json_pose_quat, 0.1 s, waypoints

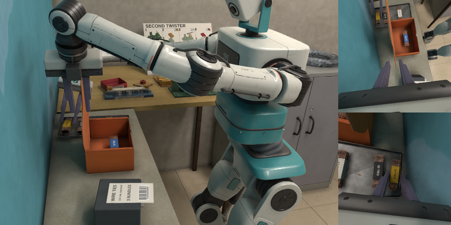R 694 -182 30, 23 45 -86, 97 -8 21, 37. L 609 180 250, 0 -33 -94, -100 -1 1, 29. Base. Camera 532 988 610, -18 -89 -43, -98 18 4
{"right": {"position": [0.694, -0.182, 0.030], "rotation": [0.084, -0.693, -0.672, -0.246], "gripper": 0.037}, "left": {"position": [0.609, 0.180, 0.250], "rotation": [0.121, 0.702, -0.692, 0.117], "gripper": 0.029}, "base": [0.000, 0.000, 0.000]}

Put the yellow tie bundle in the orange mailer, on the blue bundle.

{"right": {"position": [0.695, -0.181, 0.028], "rotation": [0.088, -0.689, -0.675, -0.249], "gripper": 0.004}, "left": {"position": [0.609, 0.180, 0.249], "rotation": [0.122, 0.704, -0.690, 0.121]}}
